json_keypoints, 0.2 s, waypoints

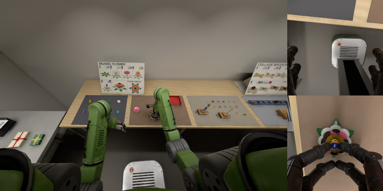R 471 -135 40, 0 0 -100, 100 2 0, 11, tips 19 -14 146, 18 13 146, -18 7 144, -18 -7 144. L 343 182 103, 0 0 -100, 0 -100 0, 126, tips 18 74 147, 18 -74 147, -18 -74 147, -18 74 147. Base. Camera 107 -5 736, 63 -4 -78, -6 -100 0
{"right": {"points": [470.7, -135.5, 160.2, 455.4, -135.5, 40.2, 486.4, -134.8, 40.2], "thumb": [18.6, -13.6, 146.3], "index": [18.4, 13.3, 146.2], "middle": [-18.4, 7.2, 144.2], "ring": [-18.4, -7.0, 144.3]}, "left": {"points": [343.1, 181.8, 223.5, 343.1, 108.7, 103.5, 343.0, 254.8, 103.4], "thumb": [18.4, 74.0, 146.6], "index": [18.4, -74.1, 146.5], "middle": [-18.4, -74.1, 146.5], "ring": [-18.4, 74.1, 146.5]}, "base": [0.0, 0.0, 0.000]}

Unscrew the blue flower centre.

{"right": {"points": [479.2, -133.0, 157.6, 470.4, -137.6, 37.6, 487.6, -127.4, 37.6], "thumb": [18.6, -7.7, 144.3], "index": [18.4, 5.3, 143.1], "middle": [-18.4, 6.3, 143.9], "ring": [-18.4, -5.7, 143.8]}, "left": {"points": [344.1, 181.9, 223.2, 344.1, 108.8, 103.3, 344.0, 254.9, 103.2]}, "base": [1.1, 0.1, 0.000]}
